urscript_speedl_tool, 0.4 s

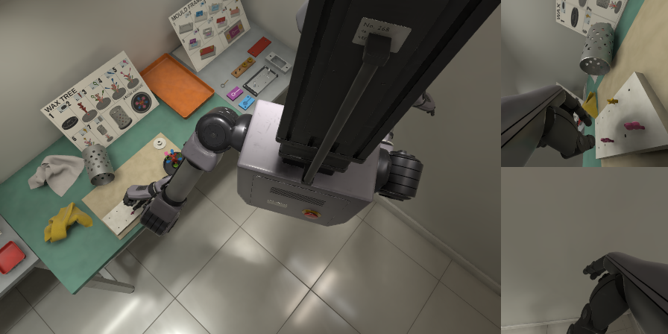R 718 1159 767, 3 100 6, 95 -4 32, 96, tips 15 -12 123, 26 105 124, 5 106 125, -16 106 122, -40 102 103. L -437 1350 394, -44 72 -53, 89 28 -37, 6, tips 15 -32 124, 22 -61 126, 5 -44 74, -11 -40 66, -27 -37 59. Base. Camera 1432, 4 92 39, 100 -4 0

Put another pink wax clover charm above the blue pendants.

speedl(in_tool([0.000, 0.000, 0.000, 0.00, 0.00, 0.00]), a=5) # right
rq_move(0) # right
set_thumb([0.000, 0.000, 0.000]) # right
set_index([0.000, 0.000, 0.000]) # right
set_middle([0.000, 0.000, 0.000]) # right
set_ring([0.000, 0.000, 0.000]) # right
set_little([0.000, 0.000, 0.000]) # right
speedl(in_tool([-0.019, 0.008, 0.028, 0.19, -0.01, -0.01]), a=5) # left
rq_move(239) # left
set_thumb([0.000, 0.000, 0.000]) # left
set_index([0.000, 0.000, 0.000]) # left
set_middle([0.000, 0.000, 0.000]) # left
set_ring([0.000, 0.000, 0.000]) # left
set_little([0.000, 0.000, 0.000]) # left
set_base([0.000, 0.000, 0.000])
